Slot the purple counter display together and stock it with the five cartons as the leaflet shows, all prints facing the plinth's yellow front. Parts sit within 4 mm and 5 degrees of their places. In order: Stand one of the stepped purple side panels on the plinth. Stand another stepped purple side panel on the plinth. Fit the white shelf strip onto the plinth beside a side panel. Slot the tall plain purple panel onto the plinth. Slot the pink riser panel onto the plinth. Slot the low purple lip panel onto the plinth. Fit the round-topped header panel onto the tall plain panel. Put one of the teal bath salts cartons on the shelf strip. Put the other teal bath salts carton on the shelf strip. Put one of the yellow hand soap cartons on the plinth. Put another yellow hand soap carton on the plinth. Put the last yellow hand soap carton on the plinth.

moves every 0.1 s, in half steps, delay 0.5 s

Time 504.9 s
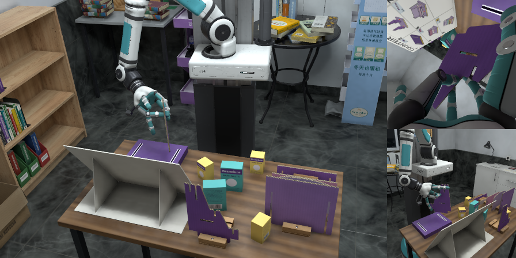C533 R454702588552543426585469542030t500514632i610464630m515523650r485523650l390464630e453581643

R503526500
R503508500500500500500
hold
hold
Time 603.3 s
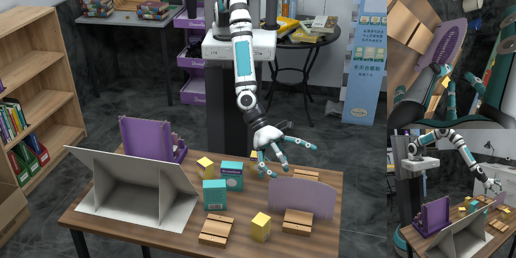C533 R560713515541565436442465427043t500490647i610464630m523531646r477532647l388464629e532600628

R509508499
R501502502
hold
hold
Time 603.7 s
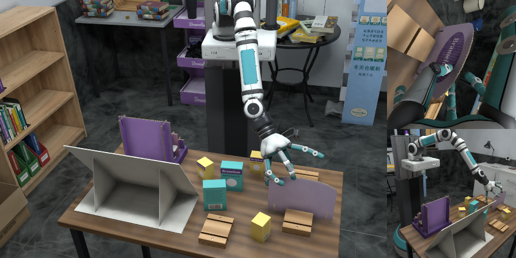C533 R567721512541566437442465426043t500490647i610464630m523531646r477532647l388464629e536608624

hold
hold
hold
R498496504
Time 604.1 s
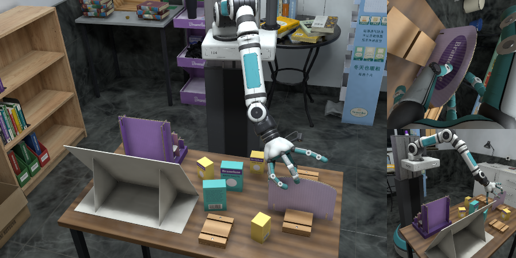C533 R569722512541565436442465427043t500490647i610464630m523531646r477532647l388464629e536609624

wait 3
Rt500520486m496494502r504494502
Rt500526480
Rt500522482m495494502r505493501
Rm494492500r506491499
Rm493491498r507490498
Rt500502499m493491498r506490498
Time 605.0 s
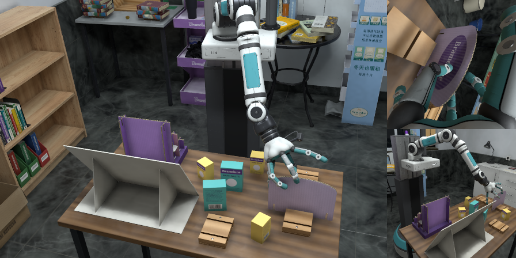C533 R569722512541565436442465427042t500491646i610464630m523531646r477532647l388464629e536609624

Rt500502500m493489496r506490498
R498498501500500500500t500503500r506489497
Rt500503500
R498500501t500504499m494490496
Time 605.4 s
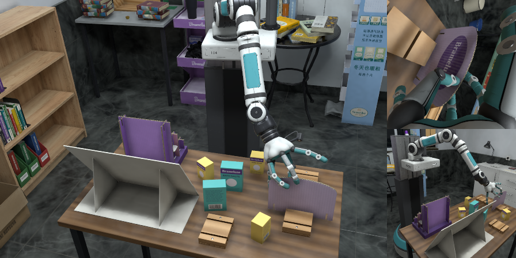C533 R569722512541565436442465427035t500514629i610464630m518525649r482526649l388464629e536609624

hold
hold
R498480501
R498460501
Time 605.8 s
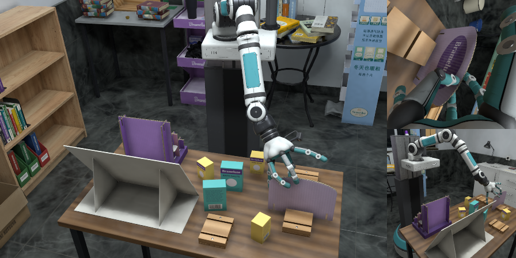C533 R568722512541565437442465426031t500514630i610464630m516523649r484524650l388464629e536609624

R494438502
R484424509
R456416524
R427418539500500500500
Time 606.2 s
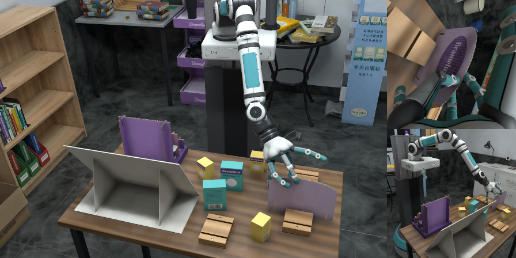C533 R568722512542565437443465426032t500515631i610464630m516524650r484524650l388464629e536608624

R405428549500498497500t500503496
R397438555500496497500
R391444557
R389446558500496500500t500503496r504491497
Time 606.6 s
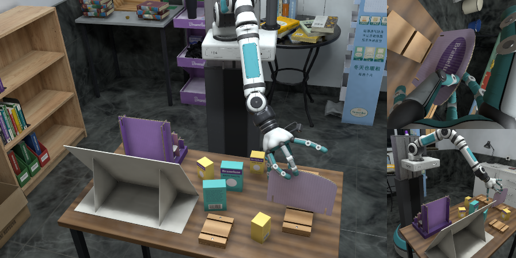C533 R567711513541565437442465426030t500514633i610464630m514524650r486523649l388464629e535601628

R390450559t500503495
R389452561
R389452561498498501500
R389454561
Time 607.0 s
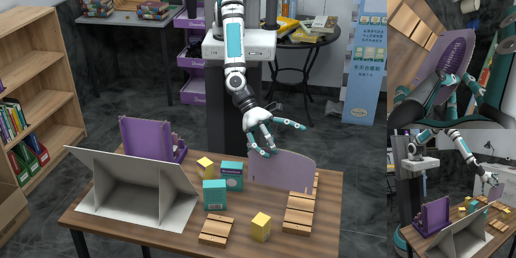C533 R549696522543565437443465426029t500513632i610464630m514523650r486522649l388464629e526586637

R387454562498498501500
R387456562498498501500
R388456563498498501500
R388456563498498501500
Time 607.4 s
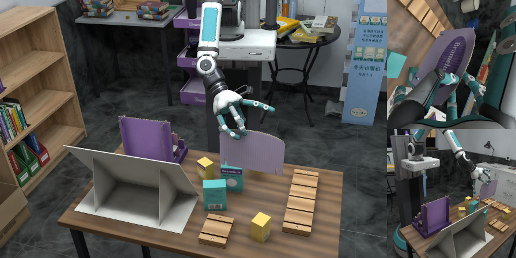C533 R523683535543565437444465425026t500511632i610464630m514522649r486521649l388464629e513574650

R388456563
R387456562
R388458563
R389460565
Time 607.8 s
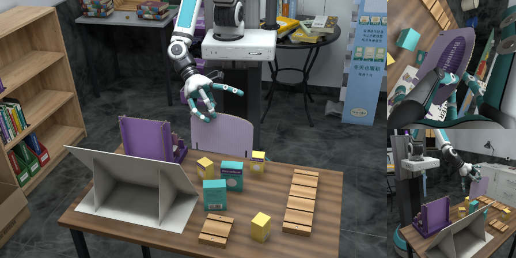C533 R499674548543564436445463425026t500511632i610464630m514522649r486521649l388464629e505569660

R389462565
R389464565503500500500
R389468568504502499500
R390474567504504499500
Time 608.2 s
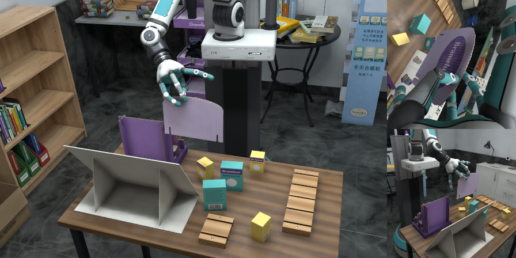C533 R476665561544563436446462425026t500511632i610464630m514522649r486521649l388464629e498567669

R403500560504504499500
R421526550503504500500
R455542529502504499500
R485542513
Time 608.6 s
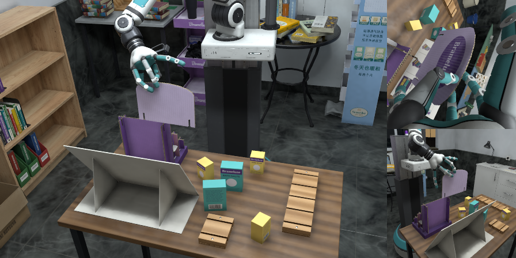C533 R455658573544564437446463425026t500511632i610464630m514522649r486521649l388464629e493567673

R502526503
hold
hold
hold
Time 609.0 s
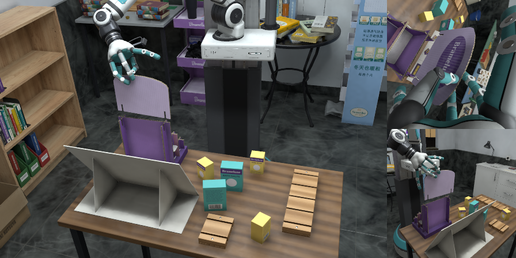C533 R432659587542566437443465426026t500511632i610464630m514522649r486521649l388464629e482573676

hold
hold
R503498500
R504498499
